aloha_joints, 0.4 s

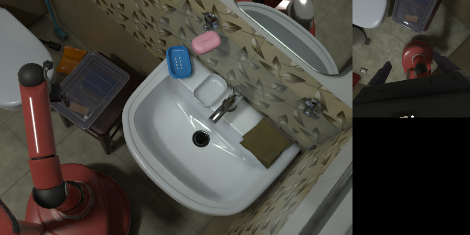R joints -13 -11 -6 82 -1 109 7, 337 26 813, 0 0 -100, 0 -100 0, 110. Torso joints 72. Camera -131 -268 2046, 32 -11 -94, -4 -99 10
[-0.235, -0.198, -0.106, 1.432, -0.022, 1.907, 0.123, 1.00, 0.072]

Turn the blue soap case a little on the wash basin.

[-0.233, -0.200, -0.105, 1.437, -0.023, 1.904, 0.123, 1.00, 0.102]
